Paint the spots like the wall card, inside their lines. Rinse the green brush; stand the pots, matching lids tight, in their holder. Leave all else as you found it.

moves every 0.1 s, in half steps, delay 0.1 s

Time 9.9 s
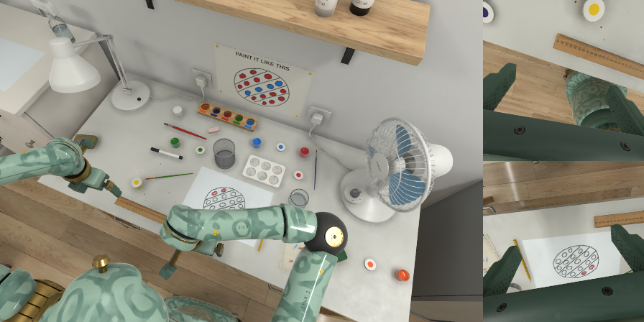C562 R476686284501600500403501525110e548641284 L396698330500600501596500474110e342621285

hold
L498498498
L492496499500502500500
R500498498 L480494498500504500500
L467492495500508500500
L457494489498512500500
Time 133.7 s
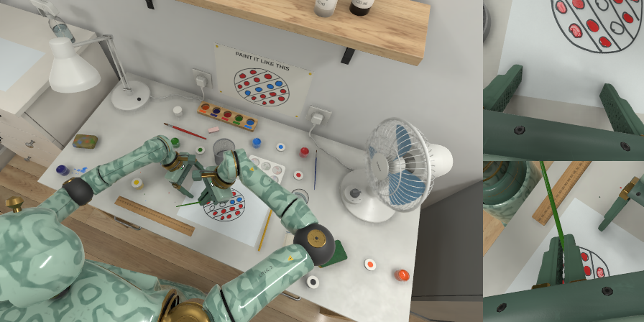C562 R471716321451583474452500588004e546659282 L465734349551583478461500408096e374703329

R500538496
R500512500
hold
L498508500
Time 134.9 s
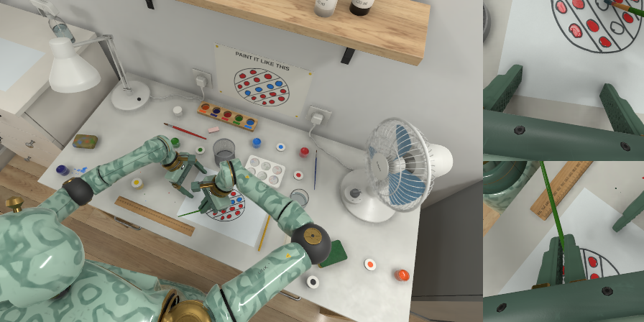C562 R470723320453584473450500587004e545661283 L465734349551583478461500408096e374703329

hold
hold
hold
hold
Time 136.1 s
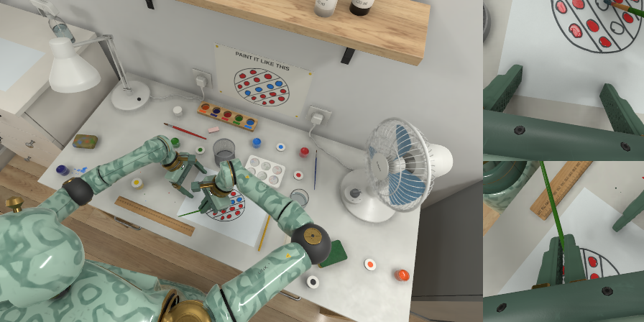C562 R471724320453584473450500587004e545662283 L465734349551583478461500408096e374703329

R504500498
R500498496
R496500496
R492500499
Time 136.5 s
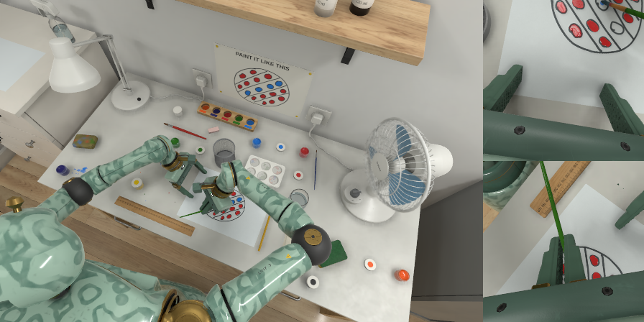C562 R471725320453584473451500587004e546662283 L465734349551583478461500408096e374703329

R492500503
R496500506
R503500508
R507500507
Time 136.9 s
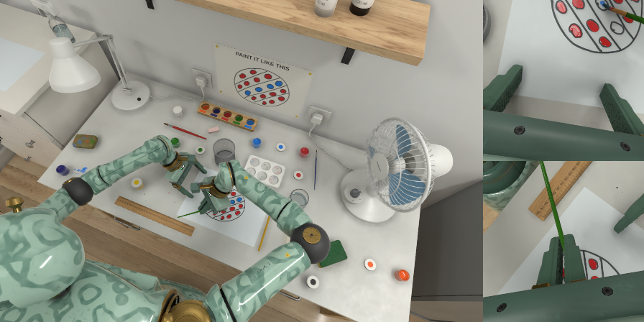C562 R470725321453584473450500587004e545662284 L465734349551583478461500408096e374703329

R510500505
R512500499
R510500495
R503500492
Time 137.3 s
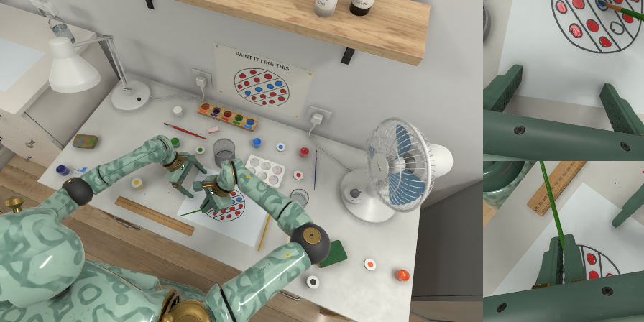C562 R472725321453584473451500587004e545662283 L465734349551583478461500408096e374703329

R495500492
R491500493
R490500495
R490500497
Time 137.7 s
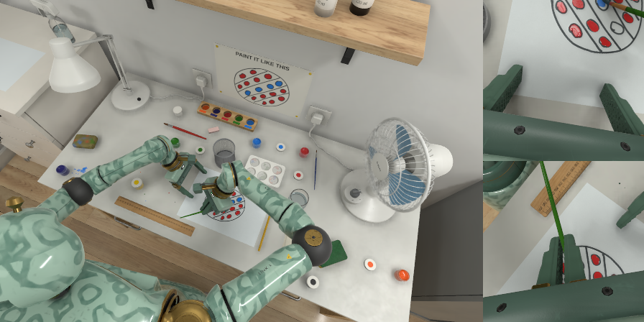C562 R471725319453584473450500587004e546662282 L465734349551583478461500408096e374703329

R490498501
R490498505
R495500508e493494511
R501500510
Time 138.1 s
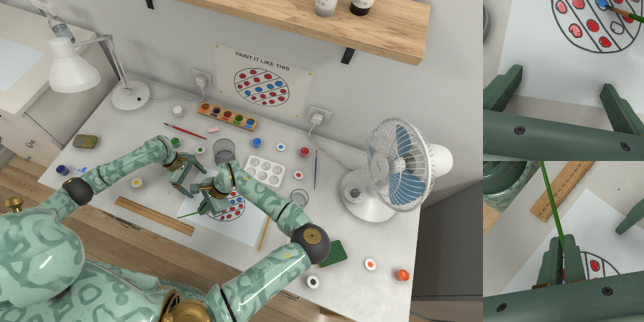C562 R469725320453584473450500587004e545661284 L465734349551583478461500408096e374703329

R505500510
R509500507
R510500505
R512500503
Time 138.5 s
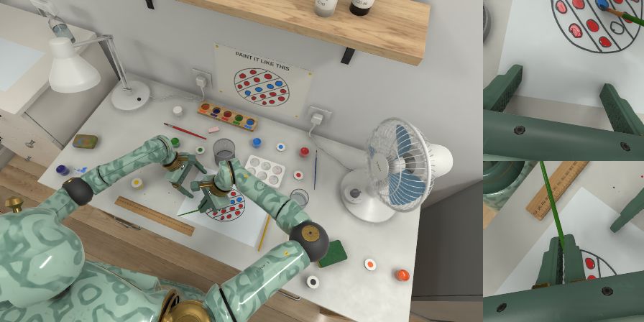C562 R470725322453584473450500587004e545661284 L465734349551583478461500408096e374703329

R512500499
R510500495
R505500492
R499500492
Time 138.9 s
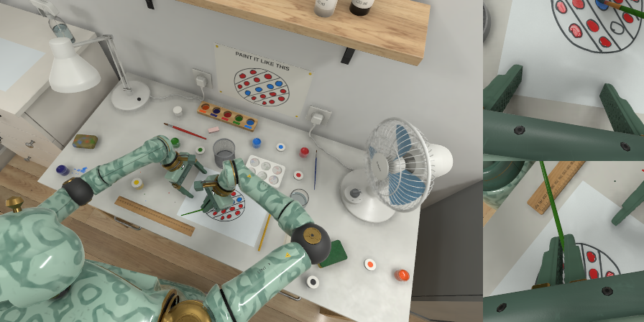C562 R472725321453584473451500587004e546661282 L465734349551583478461500408096e374703329

R493500493
R492494495
R486490495
R457492487
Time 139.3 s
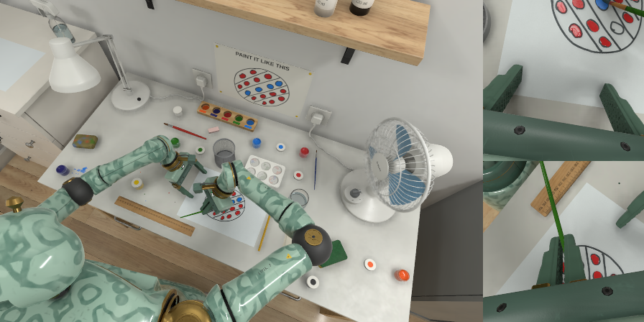C562 R471724320453584473451500587004e546661282 L465734349551583478461500408096e374703329

R434496481
R451498486
R482500495500500502500
hold
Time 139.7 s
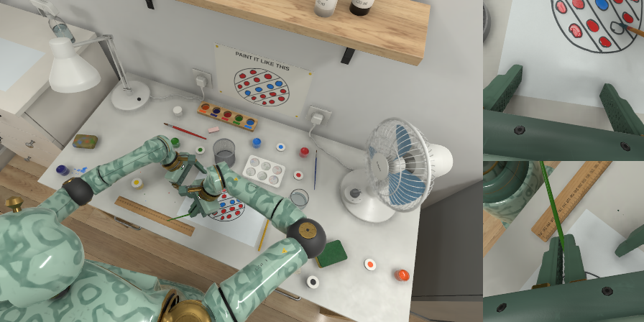C562 R461723317453584473450500587004e543662286 L465734349551583478461500408096e374703329

hold
hold
hold
hold
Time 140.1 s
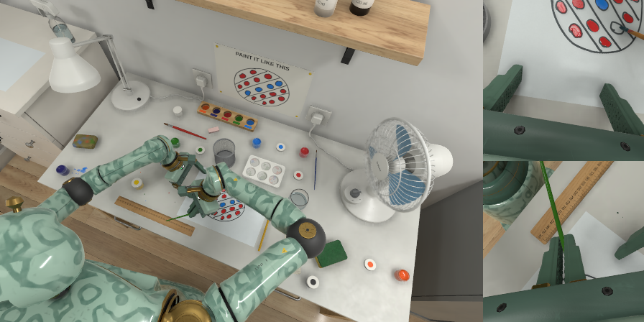C562 R461724317452584473450500587004e543662286 L465734349551583478461500408096e374703329

hold
hold
hold
hold
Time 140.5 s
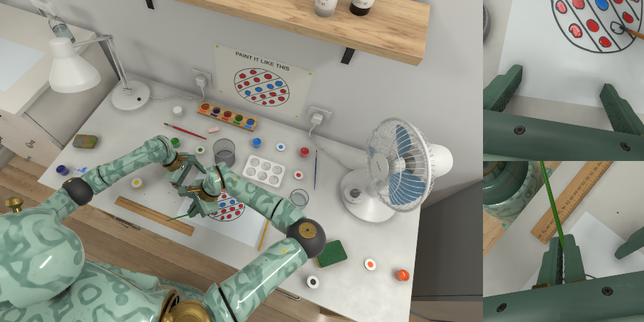C562 R461724317452584473450500587004e543662286 L465734349551583478461500408096e374703329

hold
hold
hold
hold
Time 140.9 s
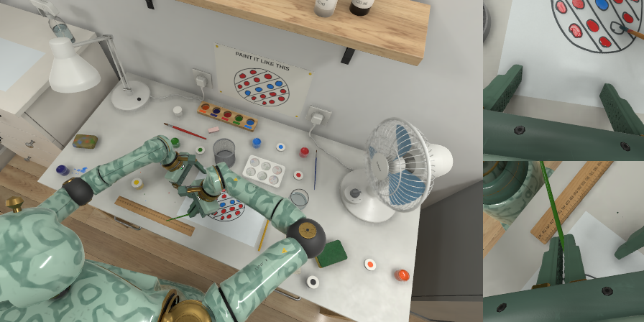C562 R461724317452584473450500587004e543662286 L465734349551583478461500408096e374703329

hold
hold
hold
hold
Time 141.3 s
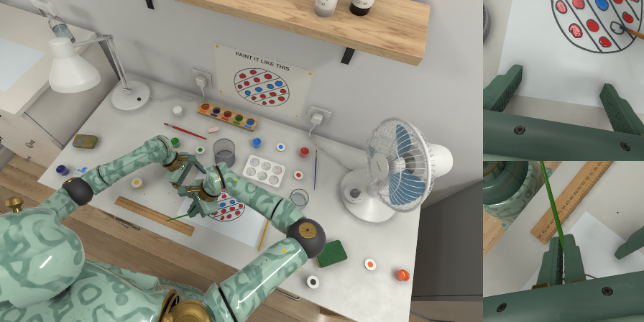C562 R461724317452584473450500587004e543662286 L465734349551583478461500408096e374703329

hold
hold
hold
hold
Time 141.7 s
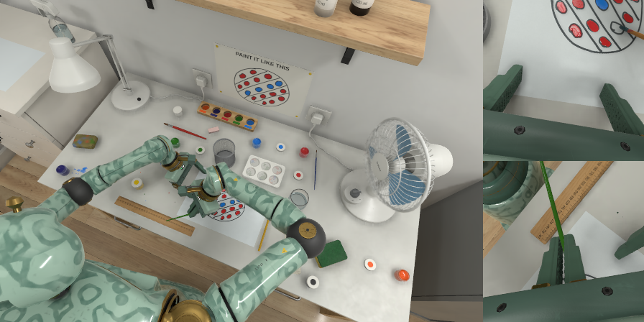C562 R461724317452584473450500587004e543662286 L465734349551583478461500408096e374703329

hold
hold
hold
R502506502
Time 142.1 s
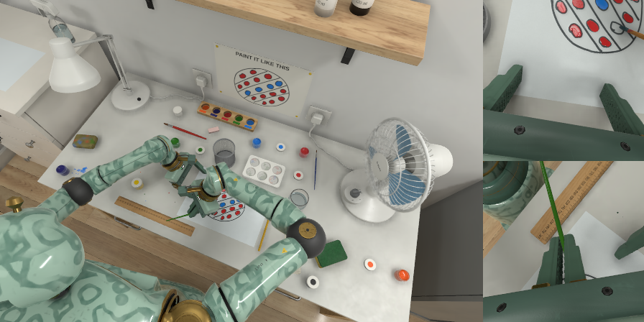C562 R461724317452584473450500587004e543662286 L465734349551583478461500408096e374703329

R504510504
R504508502
R504502498
R500500494
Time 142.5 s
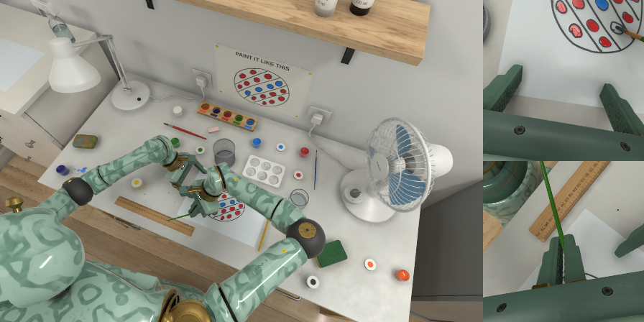C562 R462725317452584473450500587004e543662286 L465734349551583478461500408096e374703329

R496500494
R494500496
R494500500
R496500506
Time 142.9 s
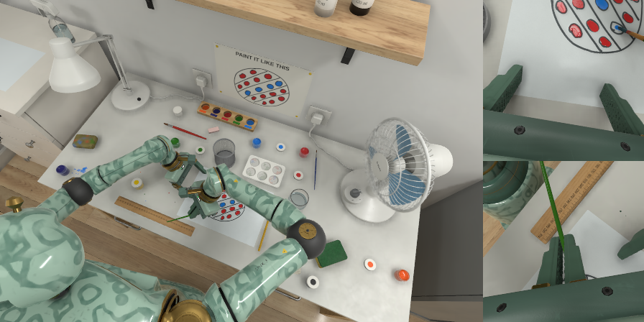C562 R461725316452584473450500587004e543662286 L465734349551583478461500408096e374703329

R499500510
R503498510
R508498505
R510500501
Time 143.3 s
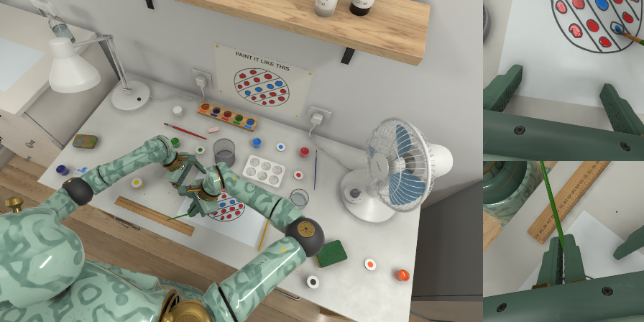C562 R461725318452584473450500587004e543662287 L465734349551583478461500408096e374703329

R510500497
R506500494
R499500492
R495500492
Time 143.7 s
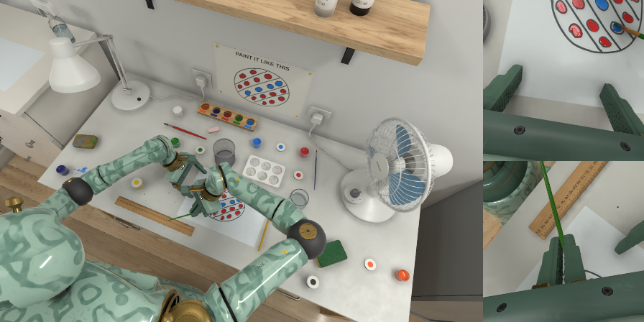C562 R463725317452584473450500587004e543662285 L465734349551583478461500408096e374703329

R493500493
R491500493
R490500495
R490500501
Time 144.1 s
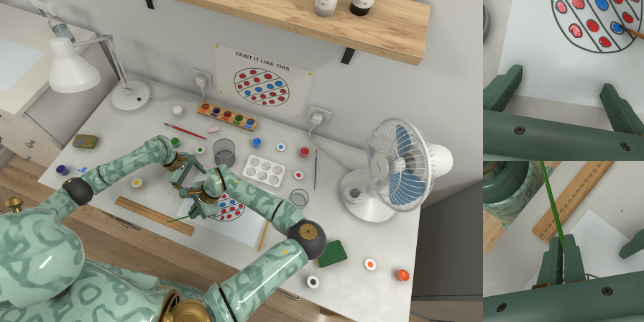C562 R461725315452584473450500587004e543663286 L465734349551583478461500408096e374703329

R493500507
R499500510
R503500512
R505500512
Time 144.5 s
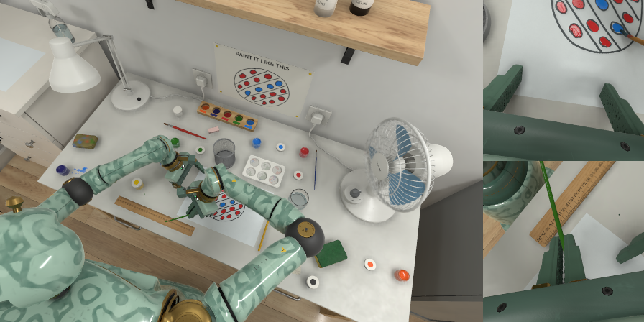C562 R460725317452584473450500587004e542663287 L465734349551583478461500408096e374703329

R507500507
R508500505
R510500503
R510500499
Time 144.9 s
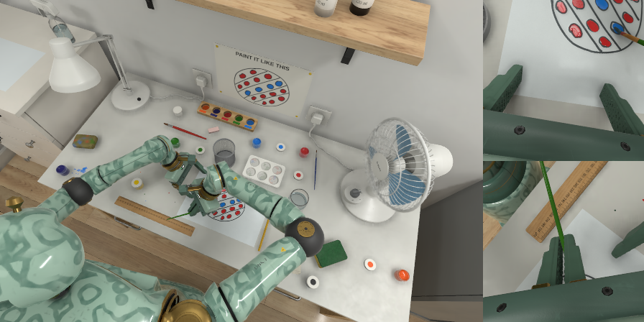C562 R462725318452584473450500587004e543663287 L465734349551583478461500408096e374703329

R507498493
R501500492
R497500492
R493494493
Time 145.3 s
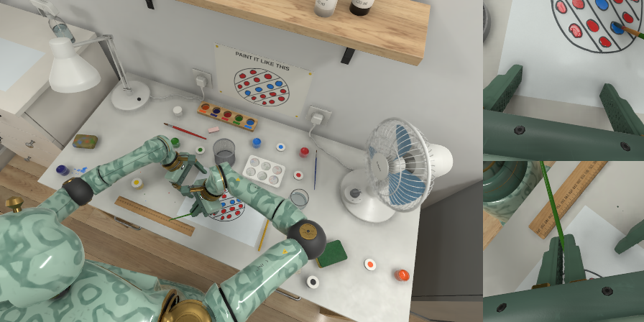C562 R463725317452584473450499587004e543663286 L465734349551583478461500408096e374703329

R496482494500502500500e504486498
R510446499498512502500e515472481
R531416506496524506500e530468453
R559422511495544514500e546484416
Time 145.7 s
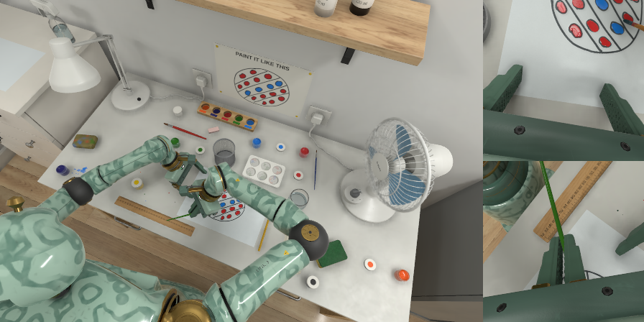C562 R463720317451583475454500589004e545660284 L465734349551583478461500408096e374703329

R584444517494560521500 L498508500
R602456518496568522500
R608458516498570522500
R611460511502570522500 L498510500
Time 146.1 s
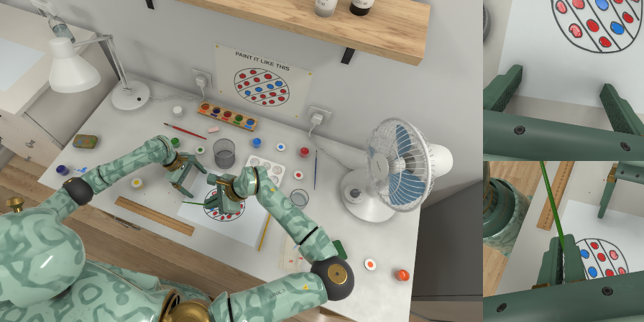C562 R480706320434575496493499600004e555658261 L465734349551583478461500408096e374703329

R617460509504570520500
R621462504506568520500
R622464500510568519500
R624464494511566517500e479506385
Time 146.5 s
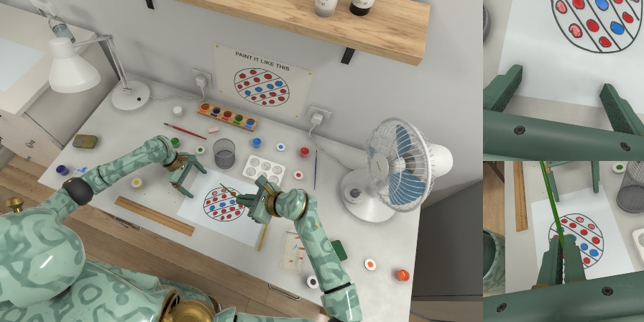C562 R508696322432562539550500587004e557660225 L465734349551583478461500408096e374703329

R623464488513566515500e469510392
R625464482515566513500e464514403
R617466479517564509500e461512415
R573480486510540505500
